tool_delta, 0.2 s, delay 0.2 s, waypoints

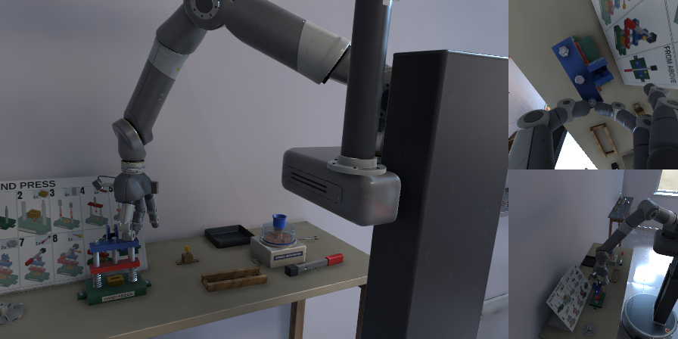R -303 406 1004, 0 100 0, 2 0 100, 6, tips 0 -17 158, 30 96 176, 0 12 160, -30 105 172. Base. Camera 558, 1 20 98, 100 -5 0

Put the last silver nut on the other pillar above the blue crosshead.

R501500502500500584494t500508496i500500500m500486492r500504497 B500500500
